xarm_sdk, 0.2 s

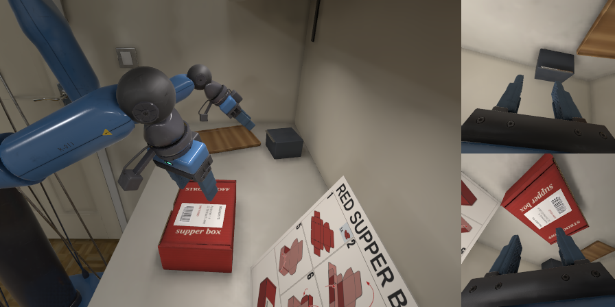R 569 118 205, 4 37 -93, -99 11 0, 60. L 513 536 167, 57 40 -72, -58 82 0, 50. Base. Camera 801 -215 518, -37 78 -51, 91 42 -1
right.set_servo_cartesian([568.8, 117.5, 204.9, 179.9, 21.7, -96.5])
right.set_gripper_position(542)
left.set_servo_cartesian([512.6, 536.4, 166.7, -179.8, 44.2, -144.7])
left.set_gripper_position(454)
base.move(0.0, 0.0, 0.0)

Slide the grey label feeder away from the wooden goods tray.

finish()
